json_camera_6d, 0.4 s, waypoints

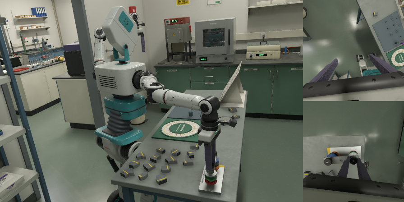R 240 259 991, 9 94 33, -52 33 -79, 28. L -113 -410 1975, 10 94 32, 72 16 -67, 128. Base. Camera 1519, -10 -94 -32
{"right": {"position": [0.240, 0.259, 0.991], "rotation": [0.850, 0.096, -0.518, -0.519, 0.326, -0.790], "gripper": 0.028}, "left": {"position": [-0.113, -0.410, 1.975], "rotation": [0.686, -0.301, 0.663, 0.721, 0.156, -0.675], "gripper": 0.128}, "base": [0.000, 0.000, 0.000]}

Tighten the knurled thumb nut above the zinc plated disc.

{"right": {"position": [0.241, 0.258, 0.991], "rotation": [0.527, 0.233, -0.818, -0.845, 0.250, -0.473], "gripper": 0.019}, "left": {"position": [-0.113, -0.411, 1.975], "rotation": [0.686, -0.301, 0.663, 0.721, 0.156, -0.675], "gripper": 0.128}, "base": [0.000, 0.000, 0.000]}
